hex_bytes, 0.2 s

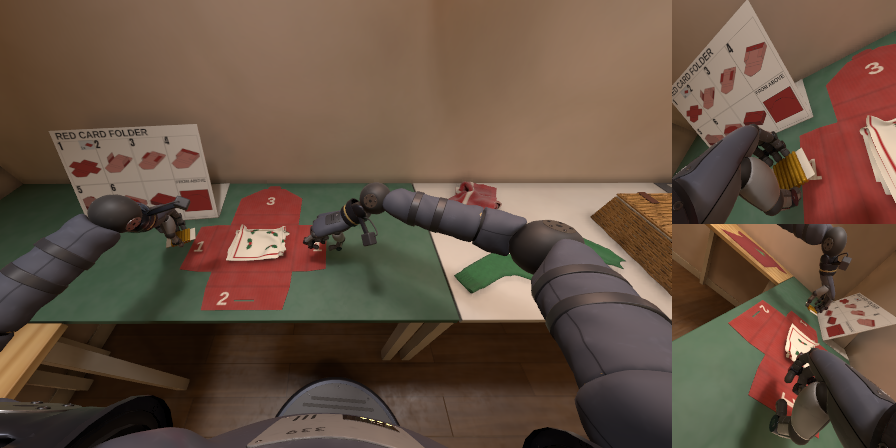R -36 530 369, -12 99 0, -99 -12 0, 14, tips 17 27 106, 18 67 107, 6 44 74, -10 40 66, -21 39 60. L -443 497 398, -1 100 2, 39 2 -92, 45, tips 15 -15 124, 21 -74 125, 4 -74 125, -13 -74 121, -28 -70 109. Base. Camera 580, 0 75 66, 100 0 0

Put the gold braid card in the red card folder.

800800800800800800DAE8008008008008008008008008008008008008008008008D68778048018039B8B0F800800800800800800800800800800800800800800800800800800
